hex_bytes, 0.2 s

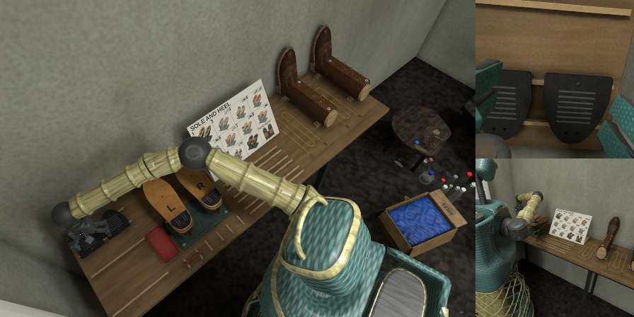R -602 1217 413, 1 100 -1, -89 0 -46, 109. Base. Camera 1299, -2 84 54, 100 3 0

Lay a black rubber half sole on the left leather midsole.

78093990780B7FB68705C800800800
